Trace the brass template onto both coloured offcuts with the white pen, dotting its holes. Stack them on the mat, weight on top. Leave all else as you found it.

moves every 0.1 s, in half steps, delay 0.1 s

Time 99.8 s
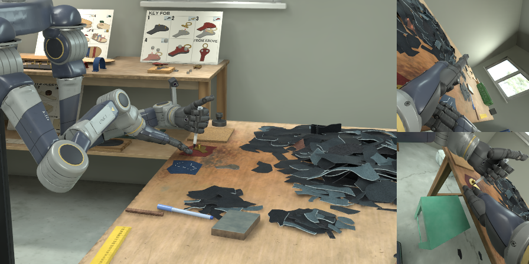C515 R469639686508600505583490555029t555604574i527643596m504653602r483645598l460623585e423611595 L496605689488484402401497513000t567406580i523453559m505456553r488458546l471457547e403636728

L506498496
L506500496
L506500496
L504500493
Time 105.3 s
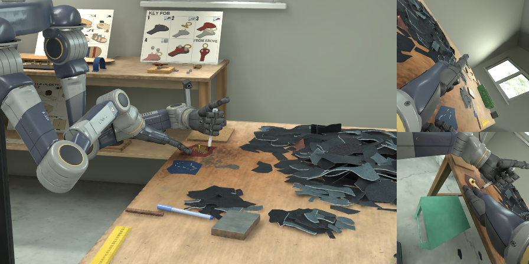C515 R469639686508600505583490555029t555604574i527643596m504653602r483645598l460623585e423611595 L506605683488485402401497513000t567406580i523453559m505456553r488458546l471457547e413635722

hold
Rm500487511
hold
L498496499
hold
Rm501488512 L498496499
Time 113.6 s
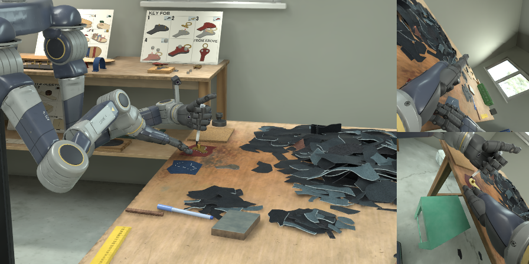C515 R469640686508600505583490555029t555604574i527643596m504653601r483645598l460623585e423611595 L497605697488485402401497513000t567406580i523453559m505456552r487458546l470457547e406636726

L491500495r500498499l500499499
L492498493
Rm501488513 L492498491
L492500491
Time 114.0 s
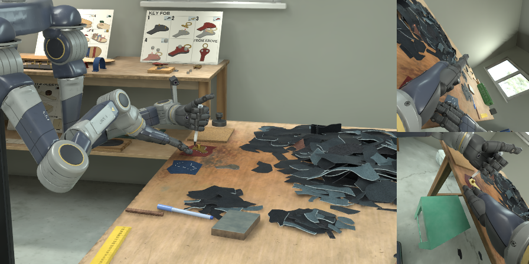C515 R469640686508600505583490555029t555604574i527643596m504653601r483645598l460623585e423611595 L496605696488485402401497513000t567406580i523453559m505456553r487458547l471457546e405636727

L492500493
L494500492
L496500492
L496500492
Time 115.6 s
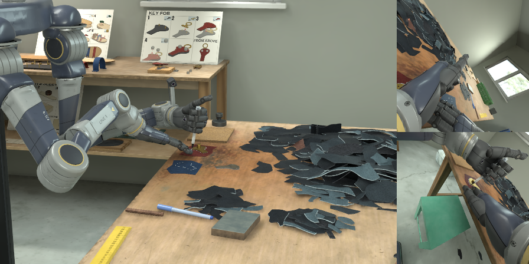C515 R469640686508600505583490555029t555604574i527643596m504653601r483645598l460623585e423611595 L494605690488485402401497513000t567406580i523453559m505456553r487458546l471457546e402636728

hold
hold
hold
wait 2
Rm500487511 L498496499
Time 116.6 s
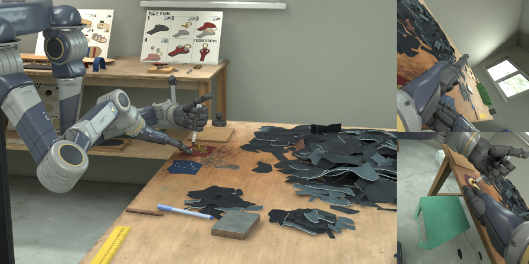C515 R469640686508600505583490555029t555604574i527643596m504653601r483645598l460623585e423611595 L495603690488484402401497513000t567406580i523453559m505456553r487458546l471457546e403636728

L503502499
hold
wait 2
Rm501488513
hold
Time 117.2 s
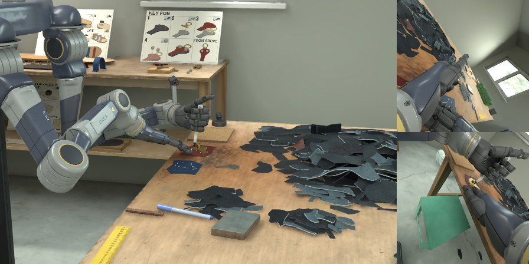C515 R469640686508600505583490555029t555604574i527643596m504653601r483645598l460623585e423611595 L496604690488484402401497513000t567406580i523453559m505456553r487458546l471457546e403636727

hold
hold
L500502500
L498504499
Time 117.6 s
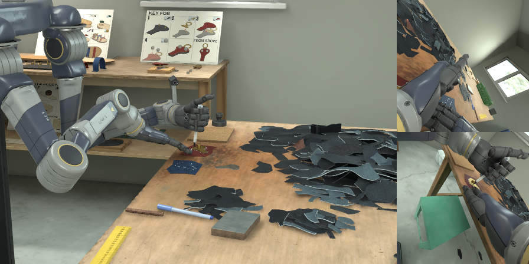C515 R469639686508599505583490555029t555604574i527643596m505653602r483645598l460623585e423611595 L496604689488484402401497513000t567406580i523453559m505456553r487458546l471457546e403636727

L498504499
Rm500488511 L498504499
hold
L500502500
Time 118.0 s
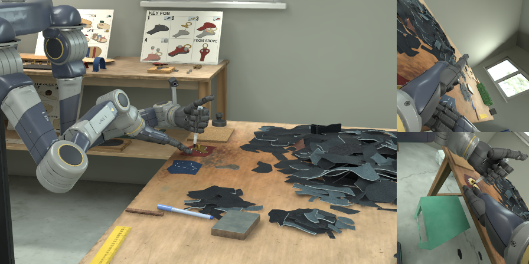C515 R469640686508599505583490555029t555604574i527643596m505653602r483645598l460623585e423611595 L495605689488484402401497513000t567406580i523453559m505456553r487458546l471457546e403636728

L503500499
L503500499
L503500497
L505500497
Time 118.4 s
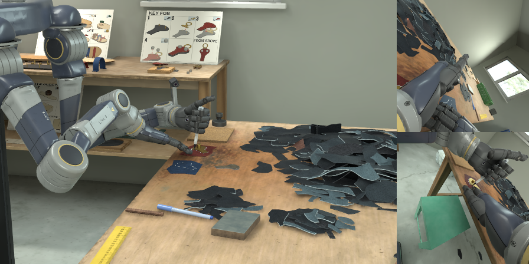C515 R469640686508600505583490555029t555604574i527643596m504653602r483645598l460623585e423611595 L496605689488485402401497513000t567406580i523453559m505456553r487458546l471457546e403636727

L505500497
L503500497
L503500497i500499500m500499500r500499502l500500501
Li500499499
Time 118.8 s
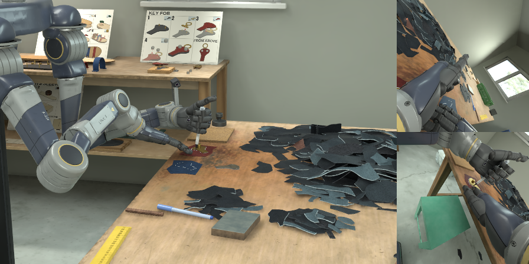C515 R469640686508600505583490555029t555604574i527643596m504653602r483645598l460623585e423611595 L497605688488485402401497513000t567406580i523453559m505456553r487458546l471457546e404636727

Li500499500
L498496499i500499497m500498499r500498498l500499498
L498494499l500499498
hold
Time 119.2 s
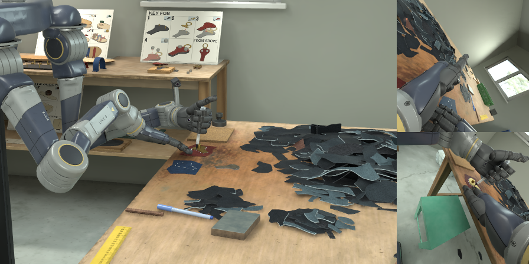C515 R469640686508600505583490555029t555604574i527643596m504653602r483645598l460623585e423611595 L497605688488485402401497513000t566406580i523453559m505456553r487458548l471457546e405636727

hold
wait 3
L500496500
L500494500
L504494495
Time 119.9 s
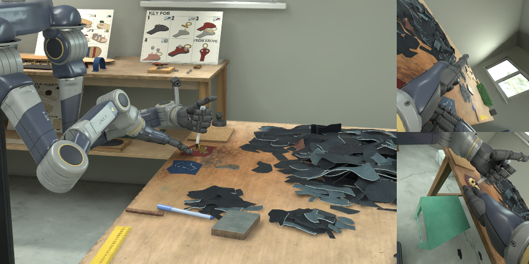C515 R469640686508600505583490555029t555604574i527643596m504653602r483645598l460623585e423611595 L497604688488484402401497513000t567406580i523453559m505456553r488458547l471458546e405636727

L507496492
L508498490
L504502493
L501502496
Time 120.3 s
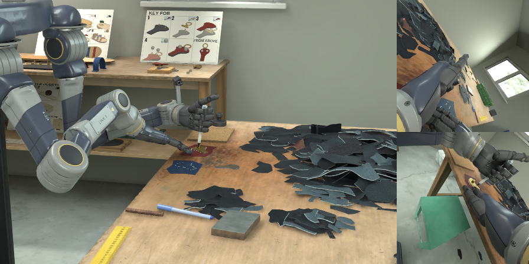C515 R469640686508600505583490555029t555604574i527643596m504653602r483645598l460623585e423611595 L499603687487484402401497513000t567406580i523453559m505456553r488458547l471458546e406636726

hold
hold
L500500500
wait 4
L498502499
hold
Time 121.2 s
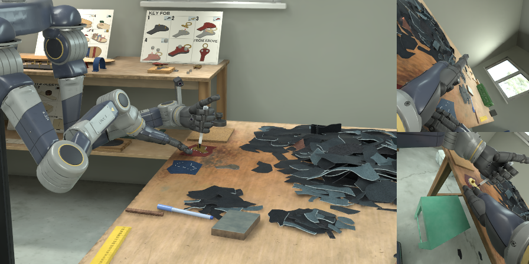C515 R469640686508600505583490555029t555604574i527643596m504653602r483645598l460623585e423611595 L499604686488484402401497513000t567406580i523453559m505456553r488458547l471458546e407636726

Rm500488511 L497504501
L497504501
L497504501
L499502497
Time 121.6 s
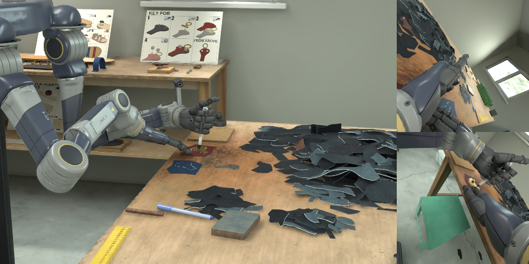C515 R469640686508600505583490555029t555604574i527643596m504653602r483645598l460623585e423611595 L499605686488484402401497513000t567406580i523453559m505456553r488458547l471458546e406636726

Rm500488512 L501500496
L502500494
L502500494i500499500m500499500r500499501l500500501
L502500494
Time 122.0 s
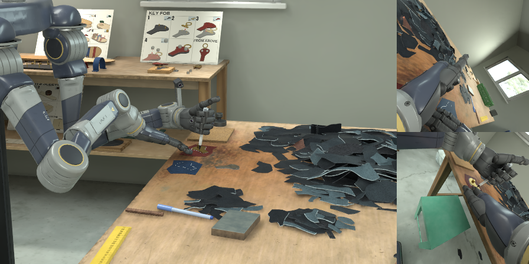C515 R469640686508600505583490555029t555604574i527643596m504654601r483645598l460623585e423611595 L500605685488485402401497513000t567406580i523453559m505456553r488458547l471458546e406636726

L502500494i500499498m500498500r500498499l500499499
L500500494
L499498496
L501498498
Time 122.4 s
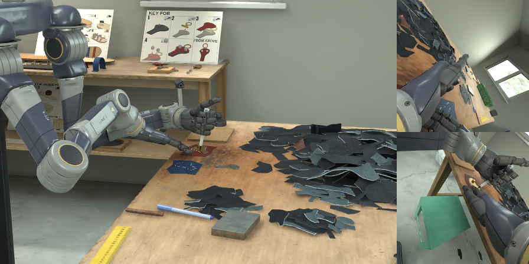C515 R469640686508600505583490555029t555604574i527643596m504654601r483645598l460623585e423611595 L500605684487485402401497513000t566406580i523453559m505456553r488458547l471458545e407636726

Rm500487513
L500498500
L500496500
hold
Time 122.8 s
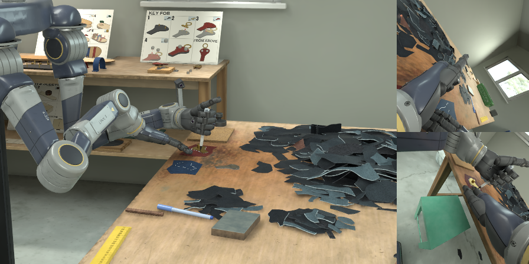C515 R469639686508600505583490555029t555604574i527643596m504653602r483645598l460623585e423611595 L500605684488485402401497513000t566406580i523453559m505456553r488458547l471458545e407636725

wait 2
L497498501
hold
Rm500487512
hold
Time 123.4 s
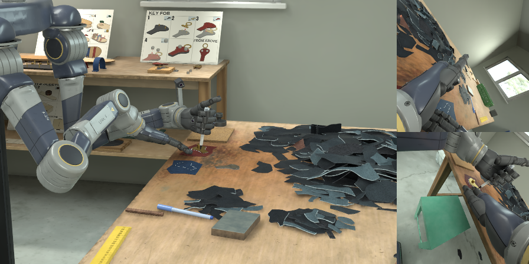C515 R469639686508600505583490555029t555604574i527643596m504653602r483645598l460623585e423611595 L500604684488484402401497513000t566406580i523453559m505456553r488458547l471458545e407636725

hold
L500496500
L501492498
L500482500
L497476503
L494480513
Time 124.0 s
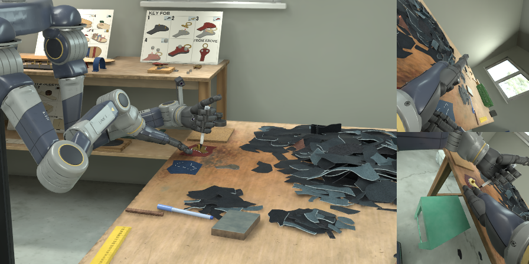C515 R469639686508600505583490555029t555604574i527643596m504653602r483645598l460623585e423611595 L500602684488484402401497513000t566406580i523453559m505456553r488458547l471458545e408636725

L493488523
Rm500488512 L490494530
L489496534
L489498534
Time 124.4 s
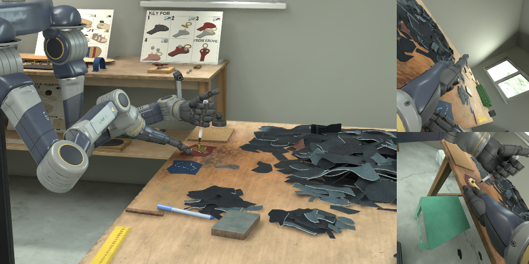C515 R469639686508600505583490555029t555604574i527643596m504653602r483645598l460623585e423611595 L499599689488485402401497513000t566406580i523453559m505456553r488458547l471458545e408636725

L489502532
L491508527
L493516521
L496520511
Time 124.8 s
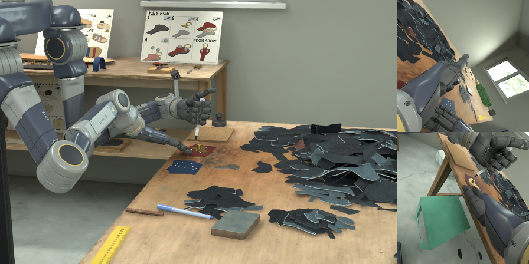C515 R469640686508600505583490555029t555604574i527643596m504653602r483645598l460623585e423611595 L497601695488485402401497513000t566406580i523453559m505456553r488458547l471458545e407636726

Rm501487512 L499518504
hold
hold
L498500499
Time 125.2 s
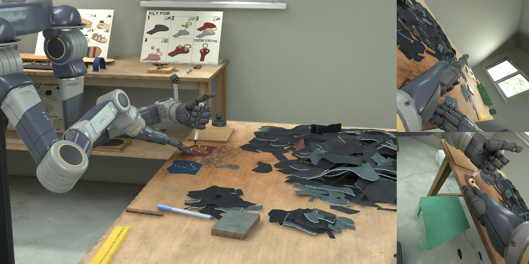C515 R469639686508600505583490555029t555604574i527643596m505653602r483645598l460623585e423611595 L496604696488484402401497513000t566406580i523453559m505456553r488458547l471458545e406636726

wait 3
Rm500488512 L500500500
hold
L497502501
L497504501
L497504501
L498504499
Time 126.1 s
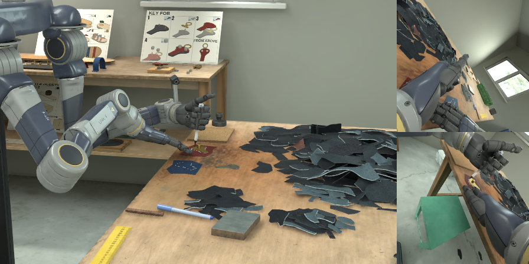C515 R469640686508600505583490555029t555604574i527643596m504653602r483645598l460623585e423611595 L496605697488484402401497513000t566406580i523453559m505456553r488458547l471458545e406636727

hold
L497500497
L495500496
L495500496
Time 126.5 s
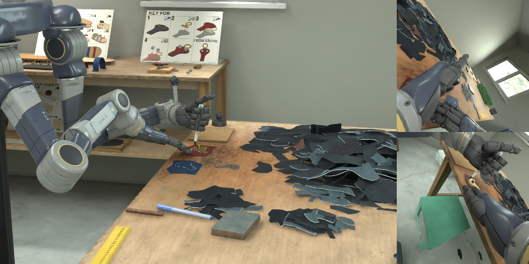C515 R469640686508600505583490555029t555604574i527643596m504653602r483645598l460623585e423611595 L496605696488485402401497513000t566406580i523453559m505456553r488458547l471458545e405636727

Rm500488511 L495500496
L495500496i500499500m500499500r500499502l500500501
L495500496i500499498m500499499r500499500l499500500
L495500496m500498499r500499499l500499499
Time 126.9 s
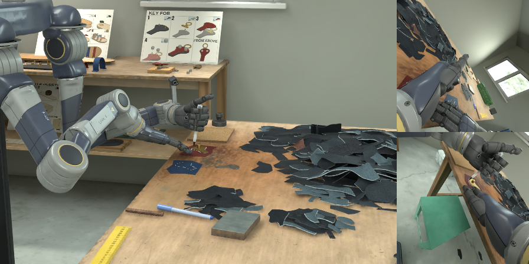C515 R469640686508600505583490555029t555604574i527643596m504653602r483645598l460623585e423611595 L495605695488485402401497513000t566406580i523453559m505456553r488458547l471458545e404636727

hold
hold
Rm500487512 L501496498
L501494498
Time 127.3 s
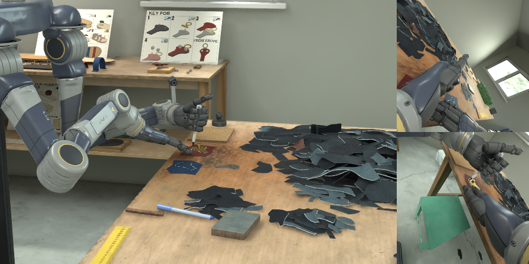C515 R469640686508600505583490555029t555604574i527643596m504653601r483645598l460623585e423611595 L495605695488485402401497513000t566406580i523453559m505456552r488458547l471458545e404636728

hold
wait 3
Rm501488513
hold
hold
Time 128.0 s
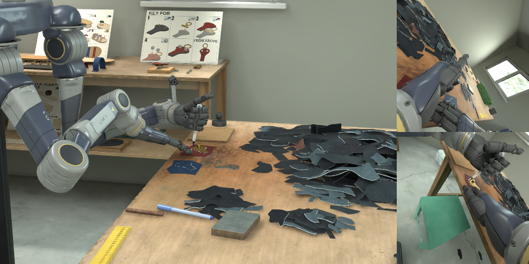C515 R469640686508600505583490555029t555604574i527643596m504653602r483645598l460623585e423611595 L495604695488484402401497513000t566406580i523453559m505456552r488458547l471458545e404636727

L500496500
Rm500488512 L500494500
Rm500488511 L502494492
L506496483
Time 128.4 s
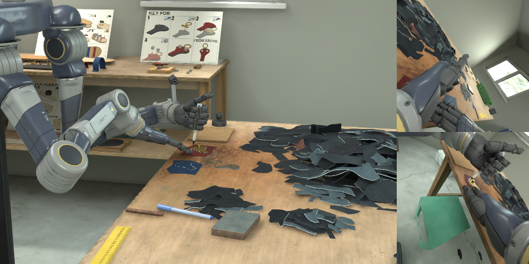C515 R469639686509599505583490555029t555604574i527643596m505653603r483645598l460623585e423611595 L495604695488484402401497513000t566406580i523453559m505456552r488458547l471458545e404636727

L510498476
L511500472
L514500471
L512498470
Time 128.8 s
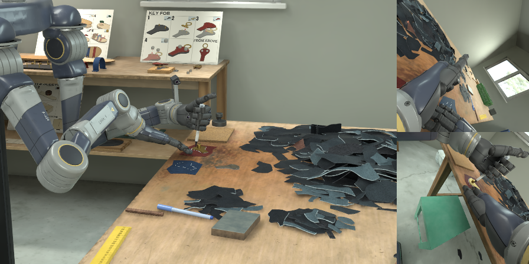C515 R469640686508600505583490555029t555604574i527643596m504653602r483645598l460623585e423611595 L497603690487484402401497513000t566406580i523453559m505456552r488458547l471458545e405636727

L512498470
Rm500488511 L511500472
L509502480
L506502487
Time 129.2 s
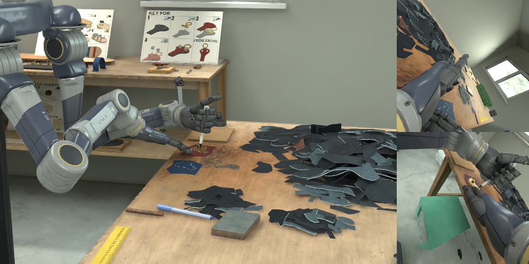C515 R469640686508600505583490555029t555604574i527643596m504653602r483645598l460623585e423611595 L500603684487484402401497513000t566406580i523453559m505456552r488458547l471458545e407636726

L502502492
hold
hold
hold
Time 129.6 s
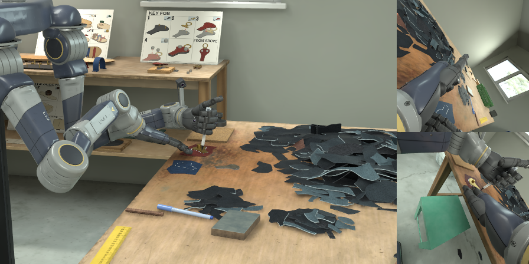C515 R469640686508600505583490555029t555604574i527643596m504653601r483645598l460623585e423611595 L501604681488484402401497513000t566406580i523453559m505456552r488458547l471458545e408636725

hold
Rm500488512
L497502501
hold
L499504502
L500504500
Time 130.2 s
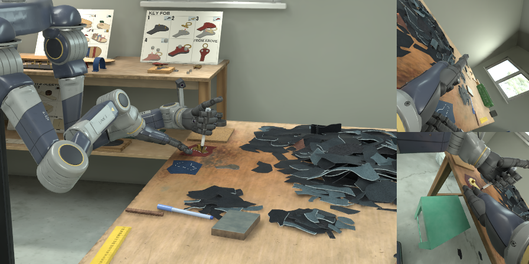C515 R469640686508600505583490555029t555604574i527643596m504654602r483645598l460623585e423611595 L501604682488484402401497513000t566406580i523453559m505456552r488458547l471458545e408636725

L498504499
hold
L499500497
Rm501487513 L501500496
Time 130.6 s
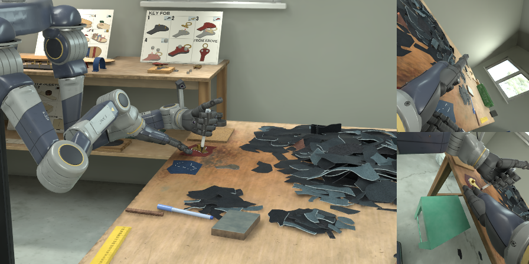C515 R469640686508600505583490555029t555604574i527643596m504654602r483645598l460623585e423611595 L501605682488485402401497513000t567406580i523453559m505456552r488458547l471458545e407636725

L501500496
L499500496
L501500496
hold
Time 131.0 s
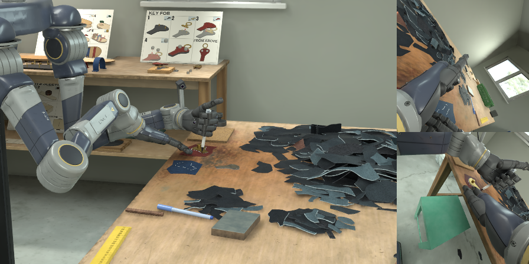C515 R469639686508600505583490555029t555604574i527643596m505653602r483645598l460623585e423611595 L501605681488485402401497513000t566406580i523453559m505456552r488458547l471458545e407636725

L503500499
hold
Rm500487512 L502500501
Li500499499m500499500r500499501l500500501
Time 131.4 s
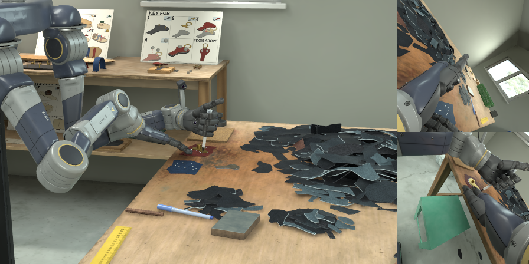C515 R469639686508600505583490555029t555604574i527643596m505653602r483645598l460623585e423611595 L502605680488485402401497513000t567406580i523453559m505456552r488458547l471458545e408636725

Li500499500
L500496500
L500494500i500499497m500498500r500499498l499499499
Lr500498498
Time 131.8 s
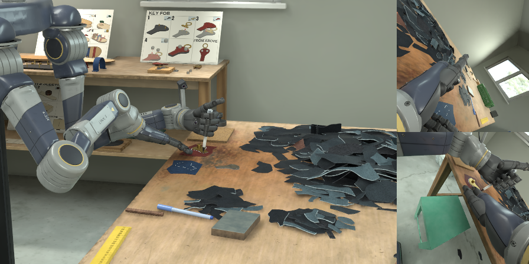C515 R469639686508600505583490555029t555604574i527643596m504653602r483645598l460623585e423611595 L502605680488485402401497513000t566406580i523453560m505456553r488458548l471458546e409636725

Rm500488512
hold
hold
Ll500499499
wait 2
R502506501 L500496500
